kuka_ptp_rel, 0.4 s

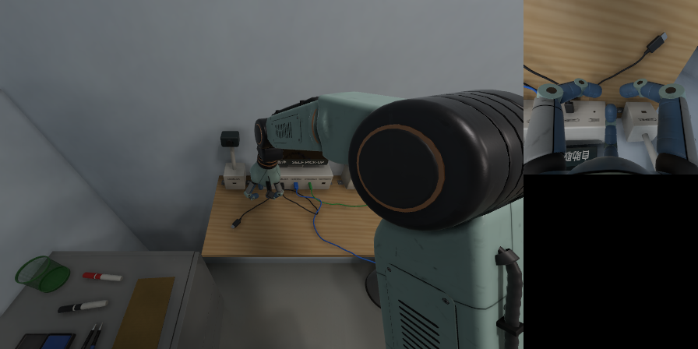R joints -21 22 93 2 53 -48, 482 211 84, 4 11 -99, 38 92 12, 29, tips 0 -23 133, 20 11 133, -19 11 133. Torso joints 268. Base. Head 0 44. Camera 55 210 591, 72 0 -70, 0 -100 0

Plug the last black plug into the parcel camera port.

PTP_REL {A1 -4.55, A2 1.62, A3 -2.57, A4 -2.18, A5 4.39, A6 -21.35}
GRIP(28.9)
